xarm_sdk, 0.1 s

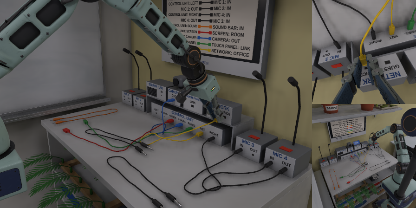R 735 -128 960, 57 0 -82, 0 100 0, 14. Base. Camera -4 -707 1309, 59 74 -32, 78 -62 0
arm.set_servo_cartesian([734.5, -128.3, 960.3, -179.9, 35.0, 180.0])
arm.set_gripper_position(86)
base.move(0.0, 0.0, 0.0)

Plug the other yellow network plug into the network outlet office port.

arm.set_servo_cartesian([739.5, -128.4, 960.3, -179.8, 35.1, 180.0])
arm.set_gripper_position(2)
